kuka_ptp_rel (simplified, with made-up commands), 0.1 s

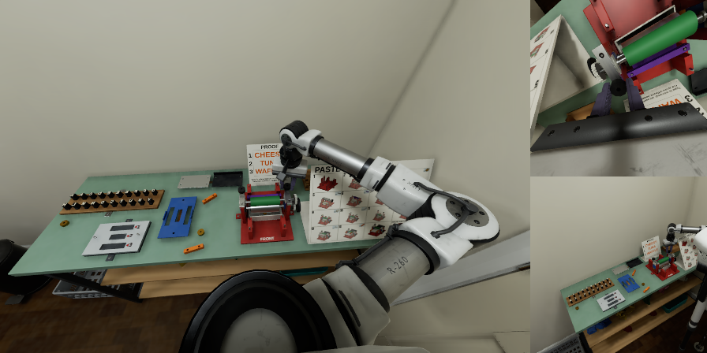R joints 74 94 -89 115 -85 90 -123, 666 -122 150, 0 -1 -100, 26 97 -1, 26. Torso joints 665. Base. Camera 249 -6 657, 68 -5 -73, -8 -100 0

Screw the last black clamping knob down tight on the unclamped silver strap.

PTP_REL {A1 0.02, A2 0.14, A3 0.08, A4 -0.03, A5 0.19, A6 0.02, A7 1.96}
GRIP(17.1)
